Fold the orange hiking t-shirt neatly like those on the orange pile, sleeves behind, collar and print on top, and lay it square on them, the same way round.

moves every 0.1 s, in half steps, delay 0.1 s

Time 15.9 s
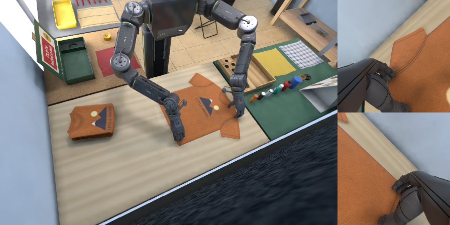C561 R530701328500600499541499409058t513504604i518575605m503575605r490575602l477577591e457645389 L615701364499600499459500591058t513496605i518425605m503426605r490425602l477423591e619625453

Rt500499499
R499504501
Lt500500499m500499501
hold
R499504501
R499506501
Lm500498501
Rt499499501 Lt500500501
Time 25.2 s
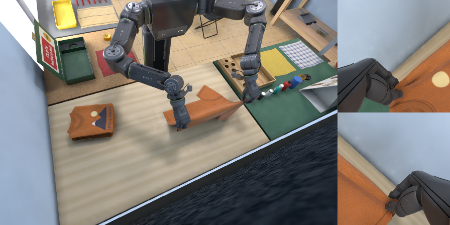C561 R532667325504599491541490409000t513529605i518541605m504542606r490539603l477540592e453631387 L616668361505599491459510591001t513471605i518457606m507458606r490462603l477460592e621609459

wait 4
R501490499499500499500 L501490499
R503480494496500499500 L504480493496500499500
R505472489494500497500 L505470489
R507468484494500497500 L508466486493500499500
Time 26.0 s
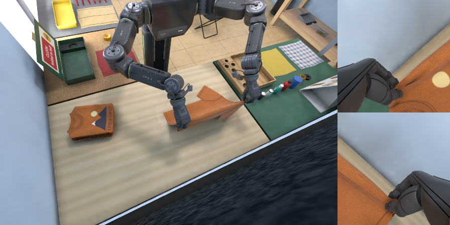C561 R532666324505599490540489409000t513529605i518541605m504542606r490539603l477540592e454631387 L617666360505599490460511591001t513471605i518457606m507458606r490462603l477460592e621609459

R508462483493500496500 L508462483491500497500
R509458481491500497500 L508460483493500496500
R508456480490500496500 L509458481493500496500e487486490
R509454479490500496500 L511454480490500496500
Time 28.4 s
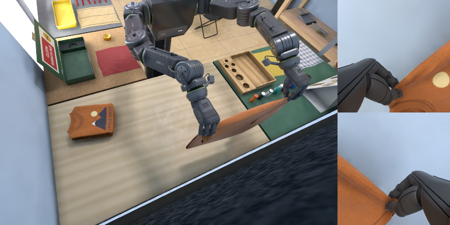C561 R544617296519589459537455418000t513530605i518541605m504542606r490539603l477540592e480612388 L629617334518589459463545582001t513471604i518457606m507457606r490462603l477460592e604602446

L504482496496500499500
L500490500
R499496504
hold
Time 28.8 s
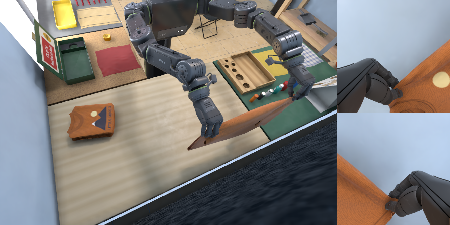C561 R545614295520589458536454419000t513530605i518541605m504542606r490539603l477540592e485609390 L630614332519589457464547581001t513471604i518457606m507457606r490462603l477460592e600602443

hold
hold
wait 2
R496500507 L499500510
R496500510 L497500511
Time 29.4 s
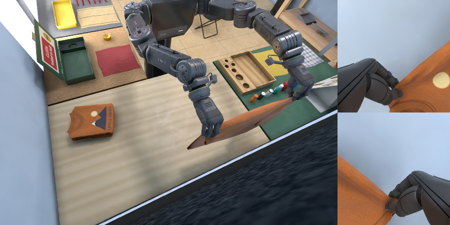C561 R545614295519588458536453419000t513530605i518541605m504542606r490539603l477540592e485609390 L629614332519588457464547581001t513471604i518457606m507457606r490462603l477460592e600602443

hold
hold
hold
hold
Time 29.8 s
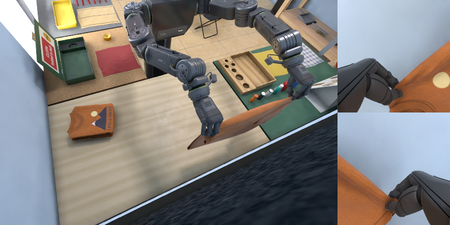C561 R545614295519588458536453419000t513530605i518541605m504542606r490539603l477540592e484610390 L629614333519588457464547581001t513471604i518457606m507457606r490462603l477460592e602602444

hold
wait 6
R497510506 L496508507
R497520506497500500500 L495520511
R496530507e477518492 L493530516
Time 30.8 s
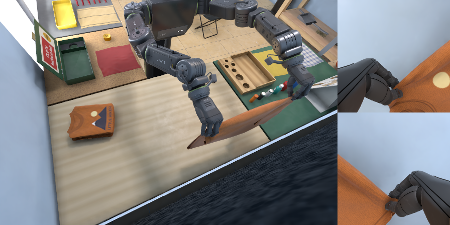C561 R545614295519588458536453419000t513530605i518541605m504542606r490539603l477540592e484610389 L629614333519588457464547581001t513471604i518457606m507457606r490462603l477460592e602602444

R496534510 L492534517
R493534513 L492534520
R493534516 L489532523e523496519
R492528520 L487530529500500500500
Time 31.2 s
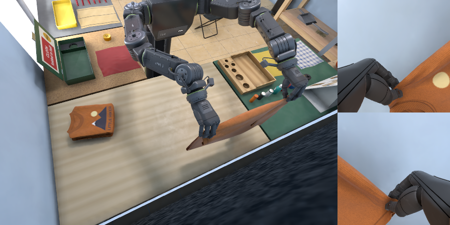C561 R544620296519588456536452420000t513530605i518541605m504542606r490539603l477540592e478613388 L628620335519588457464547581001t513471604i518457606m507457606r490462603l477460592e607602448

R491526521 L485526533
R489524526 L483526539
R488524530 L481522543
R487524531 L479522549
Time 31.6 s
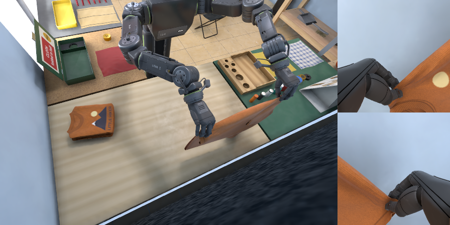C561 R543625299519588456536452420000t513530605i518541605m504542606r490539603l477540592e472617387 L626625339519588457464547580001t513471604i518457606m507457606r490462603l477460592e612600453

R487524534 L479524551
R485526536 L479526551
R485528536 L480528547e523498531
R484532534 L480532544e520500525
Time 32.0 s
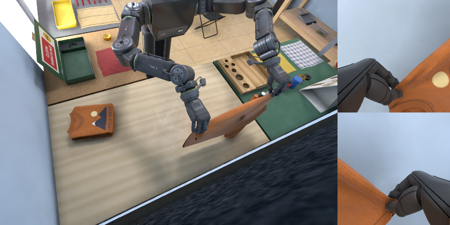C561 R541629304519588456536452420000t513530605i518541605m504542606r490539603l477540592e465620386 L623629347519588457464547580001t513471604i518457606m507457606r490462603l477460592e618599460

R483536536 L480536544
R484540537 L480540544
R484542540e463518504 L481542543
R484542540 L483542541
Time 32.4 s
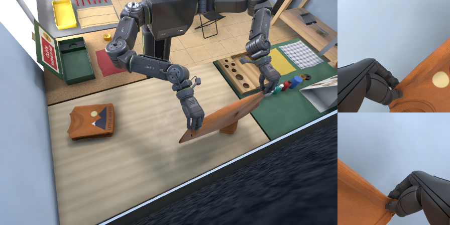C561 R539635310519588456536452420000t513530605i518541605m504542606r490539603l477540592e458624386 L620635354519588457464547580001t513471604i518457606m507457606r490462603l477460592e622599465

R481542540 L483542541
R481542540 L483542541e514512514
R481540543 L481542540
R479538546 L483538539
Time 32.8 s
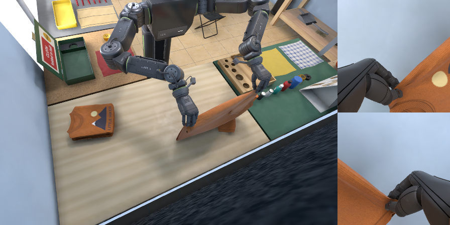C561 R536643316519588456536452420000t513530605i518541605m504542606r490539603l477540592e451627387 L617642361519588457464547580001t513471604i518457606m507457606r490462603l477460592e626602469

R477534547 L483534539
R477530550 L485530536
R477528550 L484528534
R476526552 L485526533
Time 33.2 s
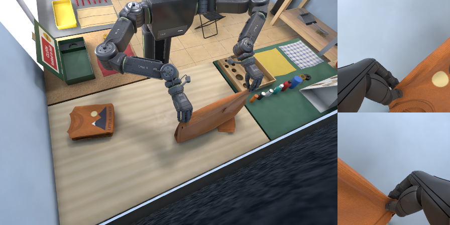C561 R532649324519588456536452420000t513530605i518541605m504542606r490539603l477540592e444630389 L614649367519588457464547580001t513471604i518457606m507457606r490462603l477460592e628604472

R477526550 L485526533
R477526547 L487526531
R479526546 L487526531
R481528543 L487528531
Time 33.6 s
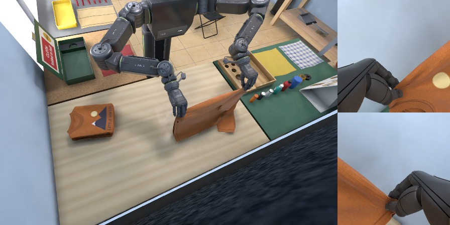C561 R528654332519588456536452420000t513530605i518541605m504542606r490539603l477540592e438633391 L612653372519588457464547580001t513471604i518457606m507457606r490462603l477460592e630607475

R483528539 L488528530e504508507
R484528537e483506509 L488526530
R485526533 L487526529
R487526531 L488526527
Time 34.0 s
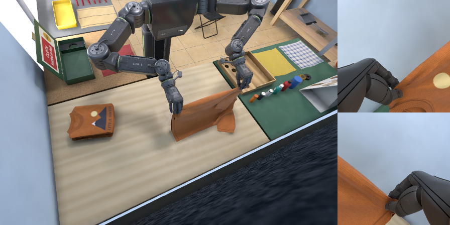C561 R525659338519588456536452420000t513530605i518541605m504542606r490539603l477540592e434635393 L609658377519588457464547580001t513471604i518457606m507457606r490462603l477460592e632609477

R487526529 L488526527
R488526527 L489526526
R489524523 L491524524
R491522521 L491522521
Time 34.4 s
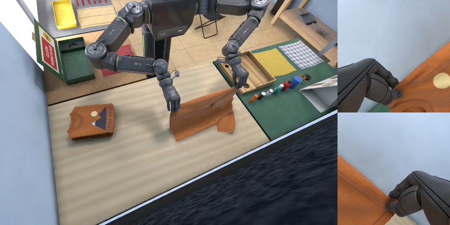C561 R523663343519588456536452420000t513530605i518541605m504542606r490539603l477540592e431637395 L607663381519588457464547580001t513471604i518457606m507457606r490462603l477460592e633611478

R491518519 L492518520
R495512514 L493512513
hold
hold
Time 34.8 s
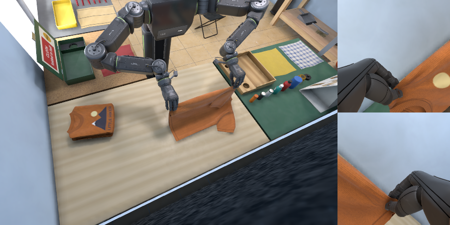C561 R522666346519588456536452420000t513530605i518541605m504542606r490539603l477540592e429638396 L606666384519588457464547581001t513471604i518457606m507457606r490462603l477460592e633613479

L500500503
hold
R499498501
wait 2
R499498499 L501498499
R500498497
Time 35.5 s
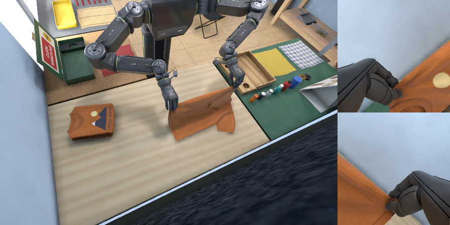C561 R522667346519588457536452420000t513530605i518541605m504542606r490539603l477540592e429638396 L606667384519588457464547581001t513471604i518457606m507457606r490462603l477460592e633613479

hold
hold
hold
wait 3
R496502510 L496504507
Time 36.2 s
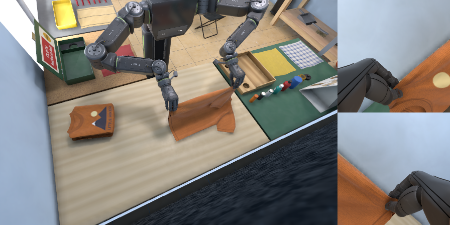C561 R522667346519588457536452420000t513530605i518541605m504542606r490539603l477540592e430638396 L606667384519588457464547581001t513471604i518457606m507457606r490462603l477460592e633613479

R493508519501502499500 L493510513499500499500
R491514524 L492516520
R491520527500500500500 L491520524
R489524529 L488524527499500499500
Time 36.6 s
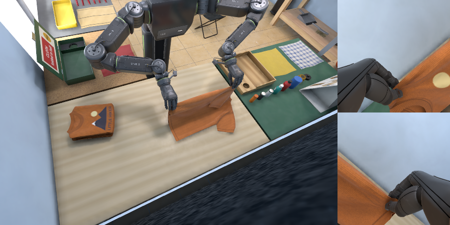C561 R521668348520588457535453419000t513530605i518541605m504542606r490539603l477540592e429639397 L605669386520588457464548580001t513471604i518457606m507457606r490462603l477460592e634614479

R488528530 L487528529e501512499
R485530530 L485532530
R487534531499500499500 L487532531
R485536533 L485536536499500499500
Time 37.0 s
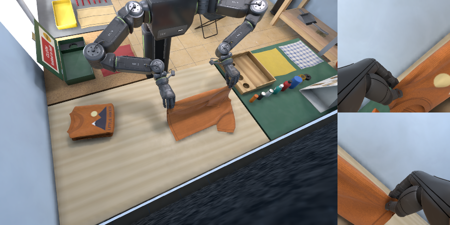C561 R519673352519588457536453420000t513530605i518541605m504542606r490539603l477540592e426641398 L604673390520588456464548580001t513471604i518457606m507457606r490462603l477460592e634617480

R485538536 L485538536
R484538537 L484540537
R484540537499500499500 L484540537
R484542537 L484542537497500500500
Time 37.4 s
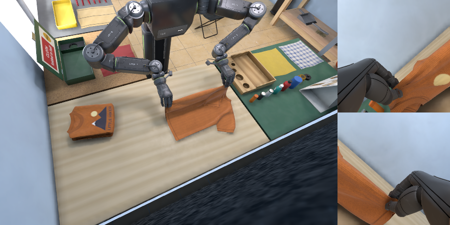C561 R517680359520588456536452420000t513530605i518541605m504542606r490539603l477540592e424643401 L601680396521587456464549580001t513471604i518457606m507457606r490462603l477460592e635621480

R484542537e490514510 L484542537e503546508
R484542537497500500500 L484542537e503552514
R485540536 L484542534e502556516
R485540536 L485540533499500499500e502556518
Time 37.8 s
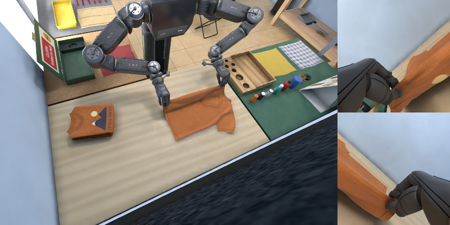C561 R514687365520587455535451421000t513530605i518541605m504542606r490539603l477540592e422646403 L598687402521587455464550579001t513471604i518457606m507457606r490462603l477460592e636628482

R485540533499500499500 L485540533e499560521
R485538530 L487536531496500499500e501552523
R485532530499500499500 L488532530e498542517
R488526530497500500500 L488526530
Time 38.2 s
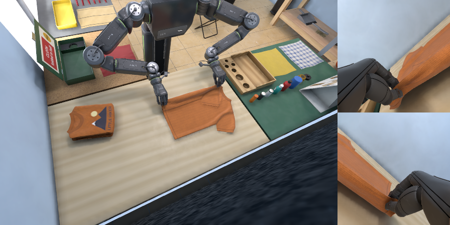C561 R512694370521586454535450421000t513530605i518541605m504542606r490539603l477540592e420649405 L596694407521586454465551578001t513471604i518457606m507457606r490462603l477460592e636637485

R488518530496500499500 L489520529499500499500
R489514526 L488514527497500500500e498528517
R489510523 L489510523496500499500e498536526
R493506516499500499500 L493506516e498530523
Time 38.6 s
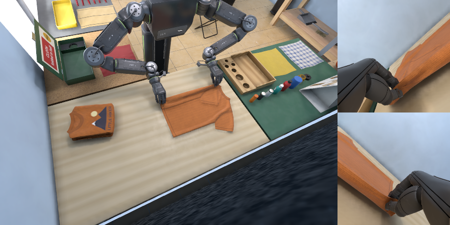C561 R510697374521585453535448422000t513530605i518541605m504542606r490539603l477540592e419651407 L594697412522585452465552578001t513471604i518457606m507457606r490462603l477460592e636642488

Le499516513
hold
hold
hold
R499500501499500501500t504533483i497481490 L499500504t504467483
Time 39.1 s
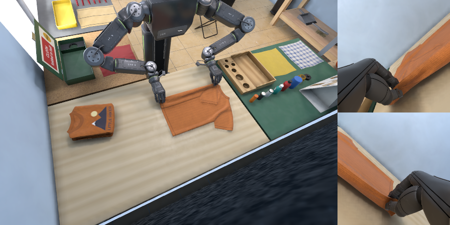C561 R509698376522585452534447422000t513530605i518541605m504542606r490539603l477540592e419652408 L593698413522585451465553577001t513471604i518457606m507457606r490462603l477460592e635646491

R497500500t503524490i498489495m499495496r499505500l498505501 Lt502476490i498511495m497504497r499494500l498495501e499508507
Rt501503498i500506500m499510500r499513501l498515501 Lt500496498i499495500m496491499r499485501l497485502
R497500500t500488500i500517501m499517499r499519500l500521500 L499498501t499511500i500483499m498485499r499477501l499480500
Rt501484500i501519499r500520501 Lt500515501i500483500m498483500r501485500l501480499
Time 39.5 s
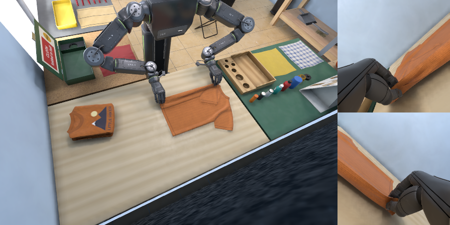C561 R509698375521585452535447422002t512531604i517545606m503547606r489547603l475549593e419652408 L593698413522585451465553577004t513469604i517453606m504452605r489452603l475451593e635647491

Ri500516499m500512499r501511499l501508499 Lt500515501i500485499m499488500r501494499l502489498
Rt500494500i500507499m500505500r501505499l501505499 Lt500506500i500494500m499495500r501496499
L500498503501500501500i500499500
R499498507501500501500i500499500 L497498509504500501500
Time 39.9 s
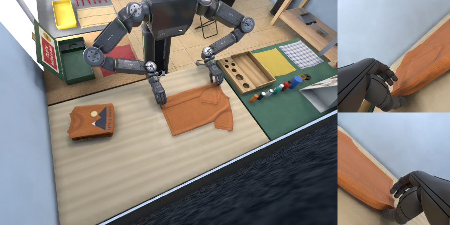C561 R509698375521585452535447422033t513516604i518563605m503562605r489561602l476562592e419652408 L593698413522585452465553577033t513483605i517437605m503438605r489440603l476436591e635647491

R496498513506500503500 L495498511509500503500e500504508
R492498517511500505500 L492498517514500505500
R489498523517500508500 L489498523517500508500
R489498526523500511500 L489496526521500509500
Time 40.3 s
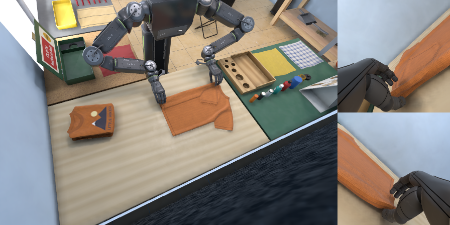C561 R508698377519587455536451420032t513517604i517562605m503562605r489562602l477564591e418651408 L592698415520588456464548580033t512483604i517438606m503438605r490438603l477436591e635647493

R488496527526500511500 L488496527524500512500
R488492524529500513500 L489494523529500513500
R491488521531500513500 L491488521530500515500e506466494
R496476513531500513500 L493478513530500512500e508458488
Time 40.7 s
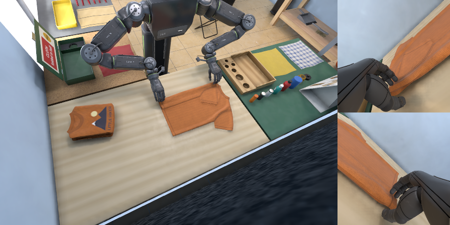C561 R506698382513594469538466414032t513517604i517561605m503562605r489562602l477564591e417648408 L590698420514594470461533586033t512483604i517438606m503438605r490438603l477436591e636645494

R499466504529500513500 L499466504530500512500
R504454490526500511500 L504454490526500511500
R511446477523500511500 L511446477523500511500
R519438460521500509500 L519438460521500509500
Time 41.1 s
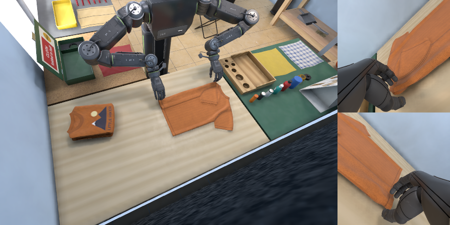C561 R506692382506599485540484410032t513517604i517561605m503562605r489562602l477564591e418644406 L590692420507599486459516590033t512483604i517438606m503438605r490438603l477436591e637638492

R527434446517498508500 L525434444519500509500
R531434433516498507500e540460464 L529432431514500508500
R534436427513500504500e544452462 L532436426511500505500e493450461
R532446431510500504500e542448465 L531446430509500505500e491456461
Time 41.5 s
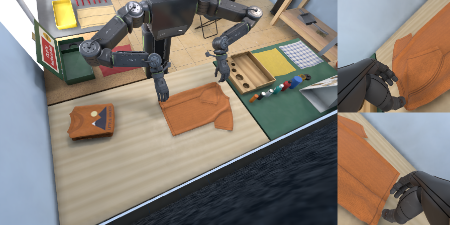C561 R510682373501600496541496409032t513517604i517561605m503562605r489562602l477564591e422638401 L594682411502600496459504591033t512483604i517438606m503438605r490438603l477436591e637631489

R528456441506500503500e537456472 L525458441506500503500e489464465
R519472463e525468482 L516474463e494482480
R508486483e514484491 L508486483
Re506496497 L501494496500500500500
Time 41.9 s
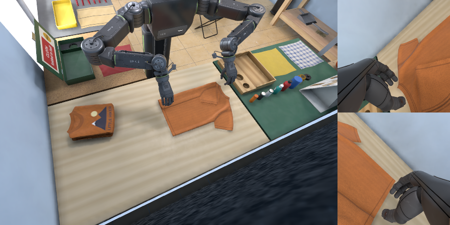C561 R514676364500600500541500409032t513517604i517561605m503562605r489562602l477564591e429631396 L598676401500600500459500591033t512483604i517438606m503438605r490438603l477436591e636624483

hold
hold
hold
hold
R501504493 L503506489
